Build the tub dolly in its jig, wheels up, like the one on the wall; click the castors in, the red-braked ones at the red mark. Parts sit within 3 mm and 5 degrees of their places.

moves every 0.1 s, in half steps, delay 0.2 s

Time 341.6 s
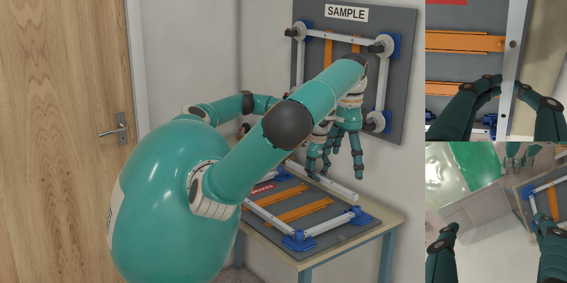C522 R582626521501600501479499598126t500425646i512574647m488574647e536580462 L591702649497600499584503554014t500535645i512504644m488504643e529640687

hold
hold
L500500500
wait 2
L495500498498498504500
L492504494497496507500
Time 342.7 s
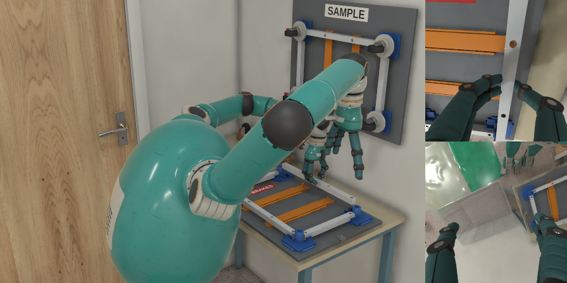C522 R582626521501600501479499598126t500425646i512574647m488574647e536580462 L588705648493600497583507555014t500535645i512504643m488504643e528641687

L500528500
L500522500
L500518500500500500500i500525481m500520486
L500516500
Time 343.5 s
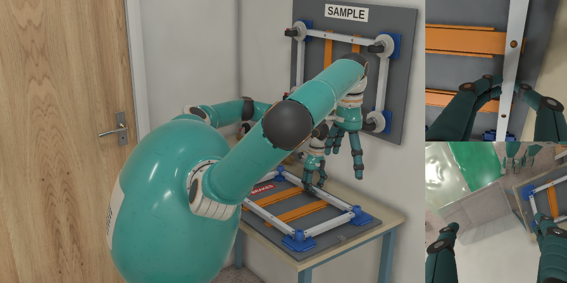C522 R582626520501600501479499598126t500425646i512574647m488574647e536580462 L588714648493600497583507556014t500535645i512505643m488504642e529646687

Lt500499500i500501500m500501500
Lt500501500i500499500m500499500
Lt500502500i500497500m500497500
Lt500503500i500496500m500496500
L500500500t500507500i500486501m500486501
Lt500515500i500467502m500467503
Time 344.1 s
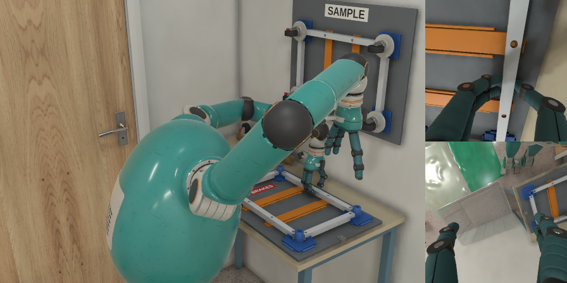C522 R582626520501600501479499598126t500425646i512574647m488574647e536580462 L588714648493600497583507556019t500539645i512503644m488502643e529646687

L500496500t500519500i500460503m500462504
L500482500t500512500i500467502m500468502
L497468503t500504500
L483460514t500497500m500491500
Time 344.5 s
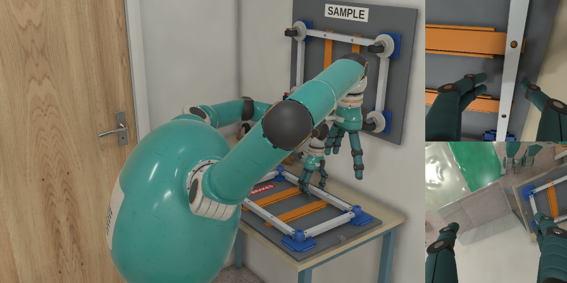C522 R582626521501600501479499598126t500425646i512574647m488574647e536580462 L588714648493600497583508556067t500555646i512470647m488471647e529646687

L465462528t500494500
L444476547t500493500i500498500
L429494560501500498500t500493500
L422500566t500493500
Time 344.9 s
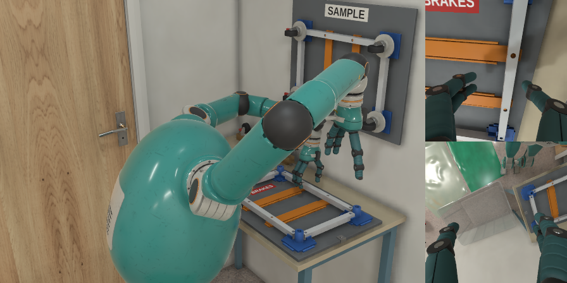C522 R582626520501600501479499598126t500425646i512574647m488574647e536580462 L583706652494600497583507556077t500553646i512458647m488458647e524641690

L420500567e408458535
L420500567501500498500
L421500568t500498500
L421502568501502498500
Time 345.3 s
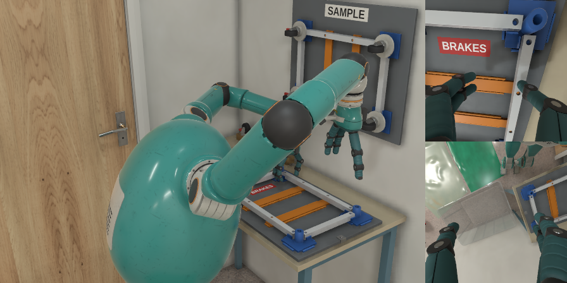C522 R582626521501600501479499598126t500425646i512574647m488574647e536580462 L566705667495600497583506556071t500545646i512457647m488458647e506634699

L421500568
L420500567501500498500
L420500565
L420500565501500498500
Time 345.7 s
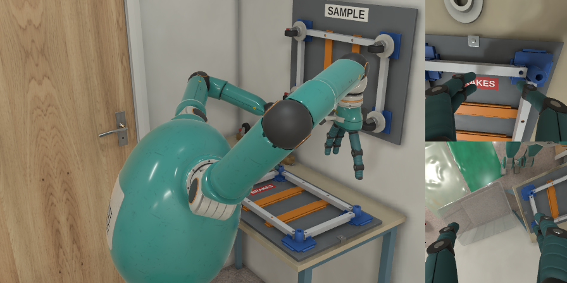C522 R582626521501600501479499598126t500425646i512574647m488574647e536580462 L548705681496600498584504555069t500544646i512457647m488458647e486624702

L421500568
L421500568
L421500568503500499500
L421500568e453462472
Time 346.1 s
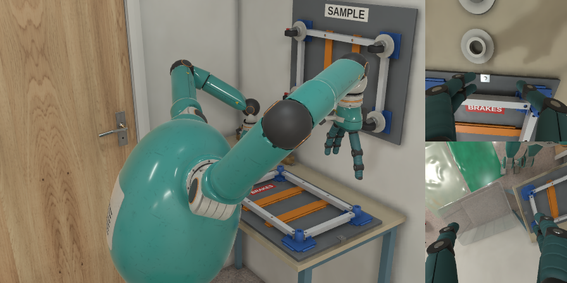C522 R582626521501600501479499598126t500425646i512574647m488574647e536580462 L531705696498600498584503555069t500544646i512457647m488458647e470611698

L420500567501500498500
L422502566501502498500
L425504565
L440520550501500498500
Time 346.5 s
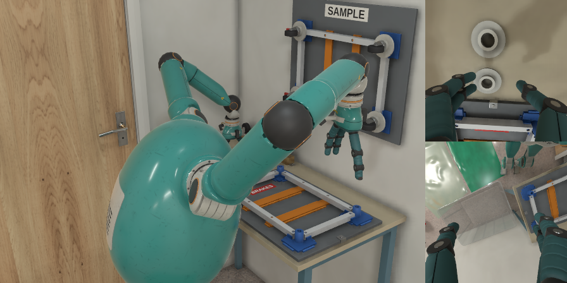C522 R582626520501600501479499598126t500425646i512574647m488574647e536580462 L514705710499600499584501555069t500544646i512457647m488458647e460602692

L458536534
L478538519
L492530507
L498516499
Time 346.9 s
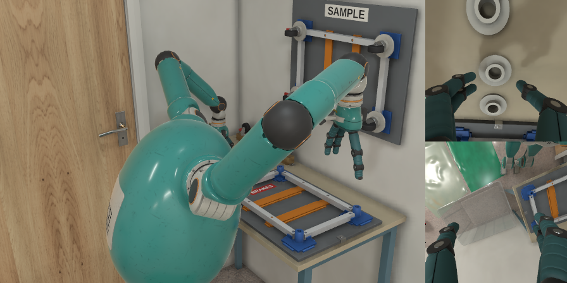C522 R582626521501600501479499598126t500425646i512574647m488574647e536580462 L502711720500600499584500555069t500544646i512457647m488458647e457600690

hold
L500500500
hold
hold
hold
